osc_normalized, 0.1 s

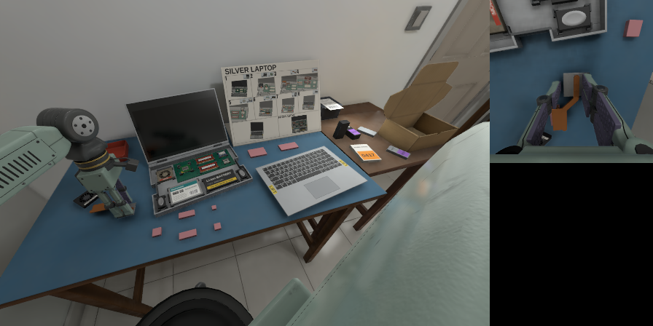R 656 55 31, -12 5 -99, -92 37 13, 35. Base. Head -38 44. Camera 221 -50 464, 57 -44 -69, -61 -79 0

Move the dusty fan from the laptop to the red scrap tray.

[0.001, -0.007, 0.049, 0.000, 0.000, 0.000, 0.42, 0.000, 0.000, 0.000, 0.000, 0.000]
